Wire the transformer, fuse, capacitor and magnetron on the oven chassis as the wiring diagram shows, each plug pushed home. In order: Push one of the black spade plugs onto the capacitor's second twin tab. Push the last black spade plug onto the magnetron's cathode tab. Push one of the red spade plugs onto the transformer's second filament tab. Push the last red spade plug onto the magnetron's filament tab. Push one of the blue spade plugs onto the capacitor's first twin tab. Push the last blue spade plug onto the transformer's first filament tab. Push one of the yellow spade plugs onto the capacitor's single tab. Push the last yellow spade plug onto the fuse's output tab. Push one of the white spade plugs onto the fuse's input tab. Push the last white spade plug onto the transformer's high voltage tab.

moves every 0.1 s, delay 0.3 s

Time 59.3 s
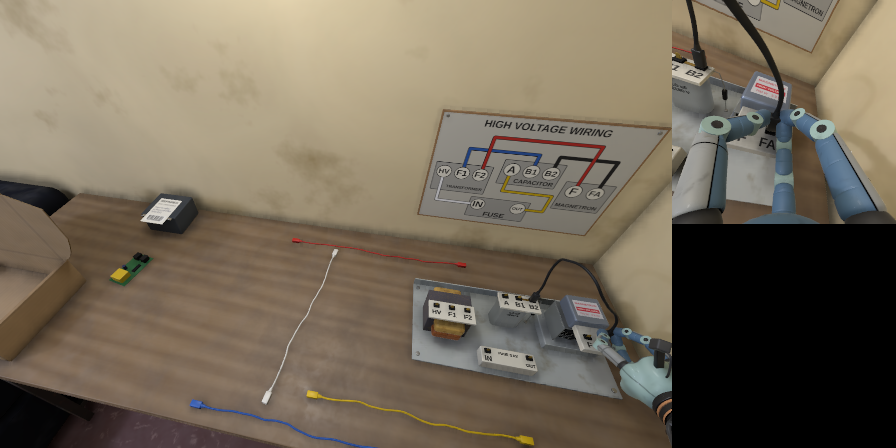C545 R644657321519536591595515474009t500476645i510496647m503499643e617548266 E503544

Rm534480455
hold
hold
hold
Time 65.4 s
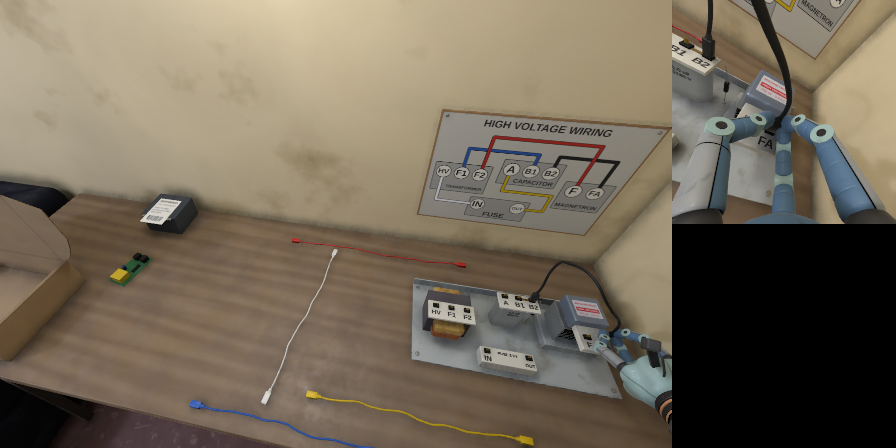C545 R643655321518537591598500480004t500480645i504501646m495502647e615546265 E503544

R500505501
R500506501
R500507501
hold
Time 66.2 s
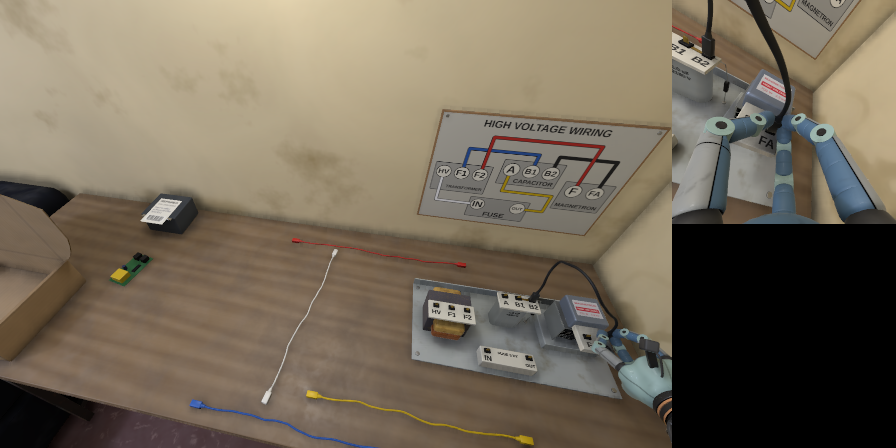C545 R643656321518536591598500480004t500480645i505501647m496502647e616547266 E503544

hold
hold
R501507502
hold
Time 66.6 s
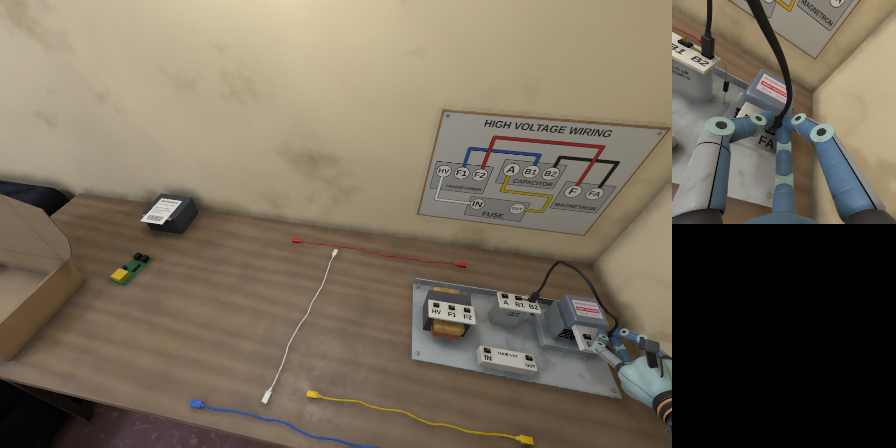C545 R643656321518536591598500480004t500480645i505501647m496502647e616548266 E503544

R501508502
R501509502
hold
R501509502
hold
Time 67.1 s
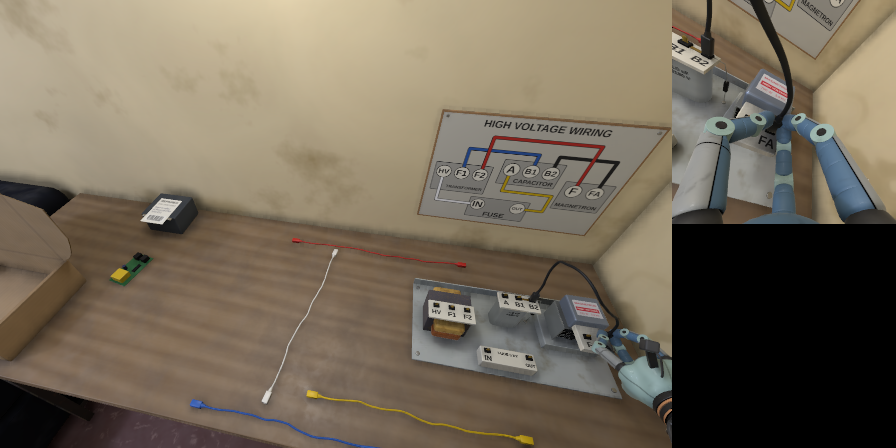C545 R643656321518536591598501480004t500480645i505501647m496502647e616548266 E503544

Rm542476444
hold
hold
hold
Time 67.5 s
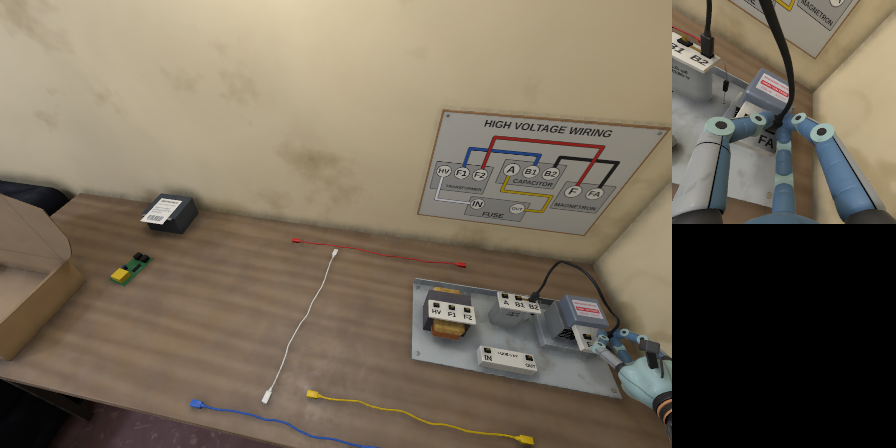C545 R643656321518536592598501480004t500480645i506501647m497502647e617548266 E503544

hold
R500506502
R500503501499500499500
R500500500500500499500
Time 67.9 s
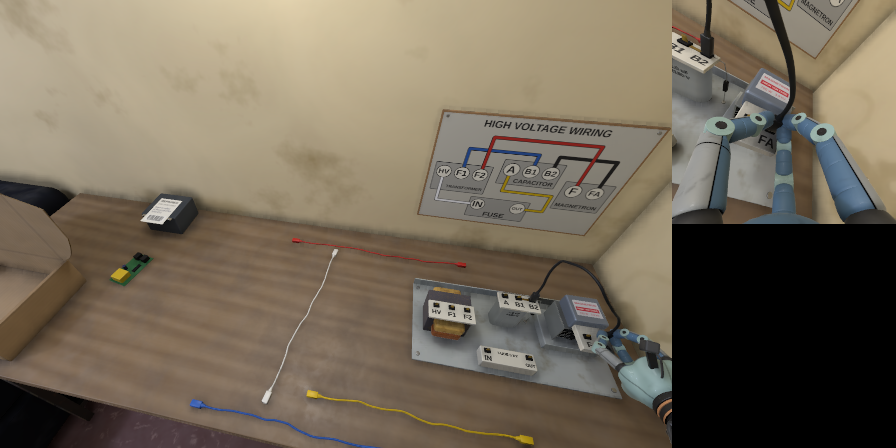C545 R643656321518536592598501480004t500480645i506501647m497502647e617548266 E503544

R500498499500500500500
R500498499
hold
hold
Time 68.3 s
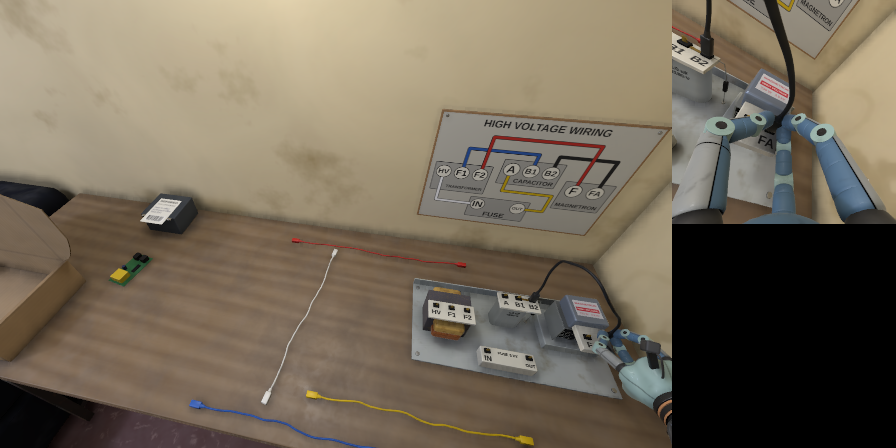C545 R643656321518536591598501480004t500480645i505501647m496502647e615547265 E503544

Rt500503496i480490485m519489484
Rt500479498i502503500m497502499
Rt500480497m498502499
Rt500477498
Rt500495502
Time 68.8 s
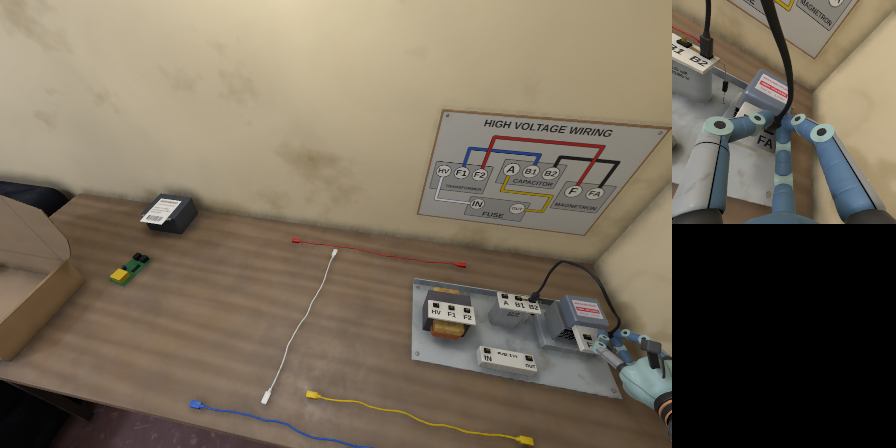C545 R643655321519536591598501480009t500474644i505500646m494502647e615547265 E503544

Rt500505504
Rt500509504
hold
hold
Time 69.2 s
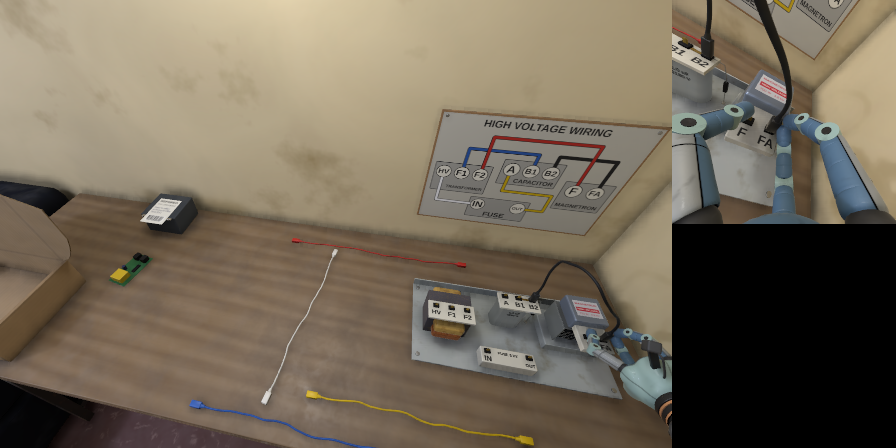C545 R643655320518536591598501480023t500458645i507504647m493504647e615547265 E503544

hold
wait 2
R499493489
R497486476499499499500
R491482467495495496500
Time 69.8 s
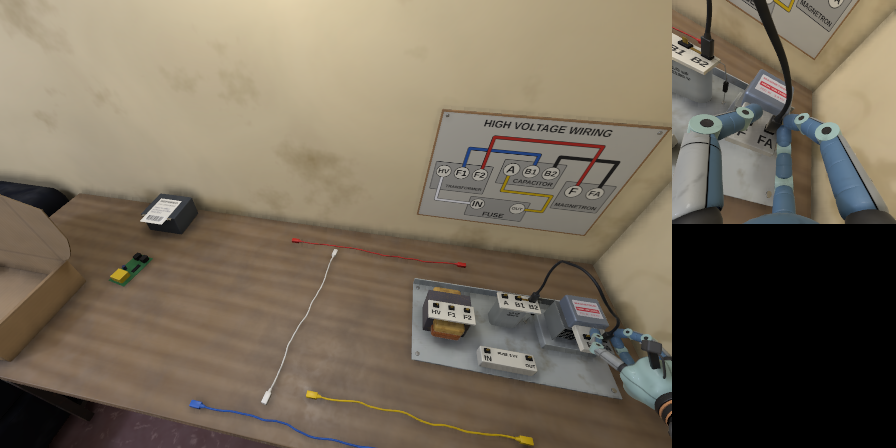C545 R643655320518536591598501480020t500464647i507504647m493504647e615547265 E503544

R484482464491491494500
R476487470489489493500
R469493480488488492500
R466497497488488492500
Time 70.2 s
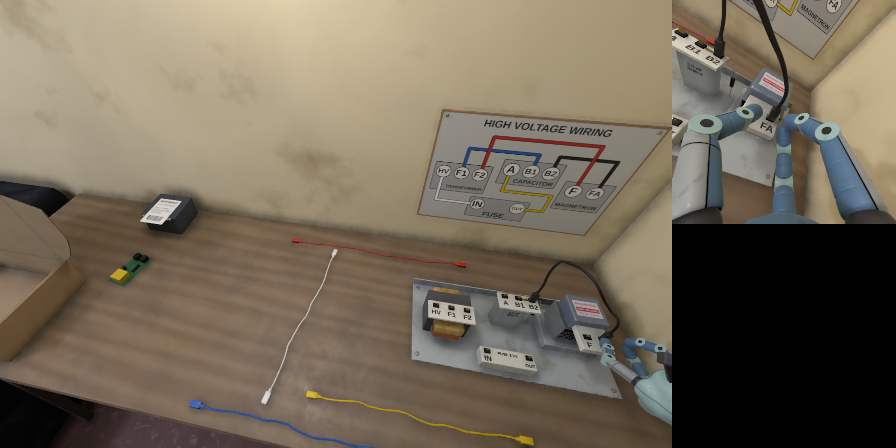C545 R640649310515540590599496485020t500464647i507504647m493504647e611537255 E503544

R465499513488487492500
R466499524488487491500
R469498529488488491500
R470498530488488492500
